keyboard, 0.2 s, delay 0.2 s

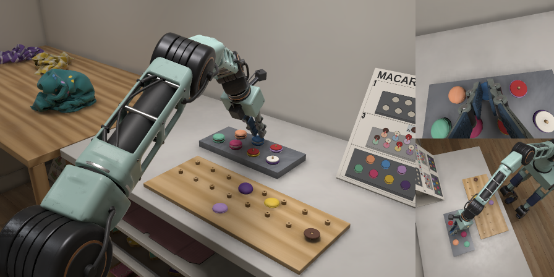R 130 557 1176, 33 83 46, 81 1 -59, 13. Camera 1421, -1 44 90, 100 3 0

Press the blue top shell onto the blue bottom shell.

> f1
